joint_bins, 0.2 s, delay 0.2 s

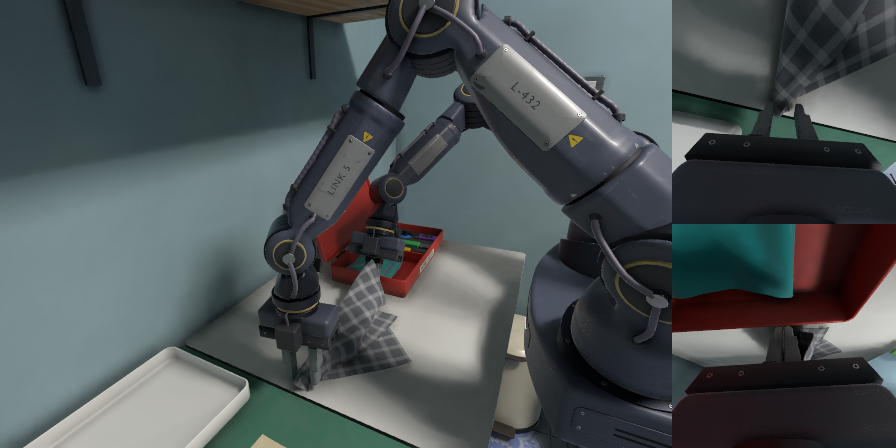R joints 18 65 38 96 -46 35 -50, 481 4 29, -2 50 -87, -100 -3 0, 2. L joints -22 54 -46 100 29 35 68, 473 264 27, 0 -1 -100, -99 -17 0, 30. Torso joints 536. Base. Camera 190 631 451, 47 -81 -36, -87 -49 -4

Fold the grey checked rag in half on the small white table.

128 128 128 128 128 128 128 0 112 121 118 137 127 132 143 69 128 128 128 128
